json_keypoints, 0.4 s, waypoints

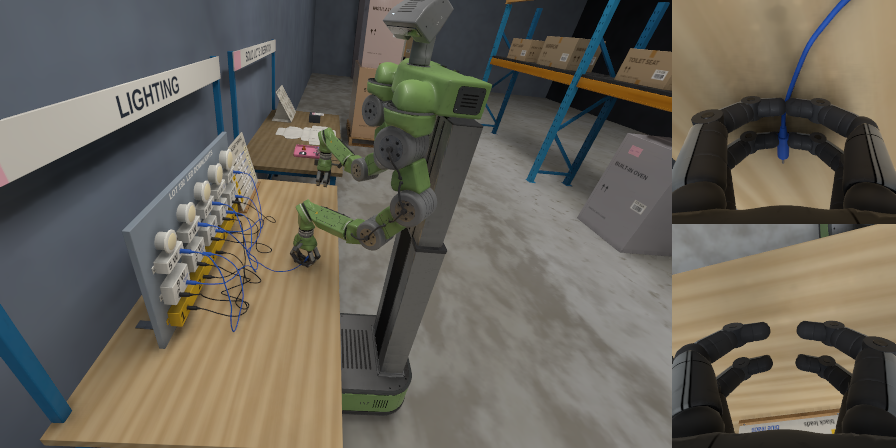R 272 -485 918, 0 0 -100, 18 98 0, 22, tips 18 -19 131, 18 19 131, -18 19 131, -18 -20 131. L 327 -14 777, 0 0 -100, 90 -44 0, 0, tips 19 7 130, 18 -6 130, -18 -11 129, -18 11 129. Base. Camera 289 1011 1636, -6 -84 -54, -100 1 10
{"right": {"points": [271.3, -485.3, 1038.1, 267.7, -505.8, 918.1, 275.3, -464.0, 918.2], "thumb": [18.4, -19.2, 130.8], "index": [18.4, 19.2, 130.7], "middle": [-18.4, 18.9, 130.9], "ring": [-18.4, -19.6, 130.7]}, "left": {"points": [327.6, -13.8, 896.7, 336.5, -18.4, 776.7, 318.5, -9.6, 776.7], "thumb": [18.5, 7.2, 129.9], "index": [18.4, -5.6, 129.9], "middle": [-18.4, -11.4, 128.9], "ring": [-18.4, 10.8, 128.8]}, "base": [0.0, 0.0, 0.000]}

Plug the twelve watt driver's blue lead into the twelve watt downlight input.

{"right": {"points": [271.6, -485.2, 1038.1, 268.0, -505.7, 918.0, 275.6, -464.1, 918.2], "thumb": [18.4, -19.5, 130.6], "index": [18.4, 19.4, 130.7], "middle": [-18.4, 19.5, 130.8], "ring": [-18.4, -19.5, 130.9]}, "left": {"points": [328.0, -13.7, 912.6, 336.6, -18.5, 792.6, 318.6, -9.7, 792.6], "thumb": [18.4, -6.5, 120.4], "index": [18.4, 15.8, 113.9], "middle": [-18.4, 8.0, 116.6], "ring": [-18.4, -9.1, 115.7]}}
